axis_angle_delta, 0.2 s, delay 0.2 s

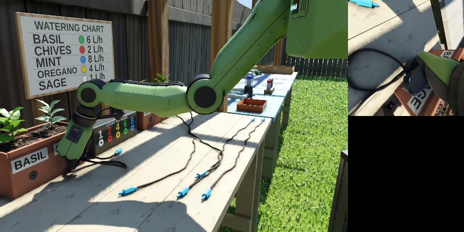R 635 -189 32, 27 -59 -76, 31 80 -51, 0, tips 19 39 104, 19 57 105, 6 44 65, -10 41 57. Base. Camera 308 522 370, 7 -96 -26, -100 -7 0

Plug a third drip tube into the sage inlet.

position: 1.2 -0.5 0.4; rotation: -0.01 -0.93 -0.37 0.8; thumb: 0.0 0.3 -0.1; index: 0.0 -0.4 -0.1; middle: 0.0 0.1 -0.2; ring: 0.0 0.1 -0.1
base: 0.0 0.0 0.0
